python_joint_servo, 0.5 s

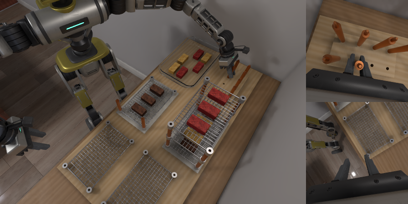R joints 115 69 -113 100 -64 79 -61, 428 -301 205, 1 34 -94, 100 -4 0, 42. L joints 78 70 -98 61 -90 42 11, 532 597 63, 48 16 -86, 31 -95 0, 15. Torso joints 394. Base. Camera 840 -101 828, -44 28 -85, 56 83 -1
right.servo_j([2.010, 1.209, -1.971, 1.747, -1.117, 1.384, -1.059])
right.gripper.move(0.042)
left.servo_j([1.370, 1.228, -1.707, 1.058, -1.566, 0.733, 0.194])
left.gripper.move(0.015)
torso.move(0.394)
base.move(0.000, 0.000, 0.000)

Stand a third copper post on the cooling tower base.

left.servo_j([1.460, 1.320, -1.682, 1.262, -1.657, 0.838, 0.255])
left.gripper.move(0.000)
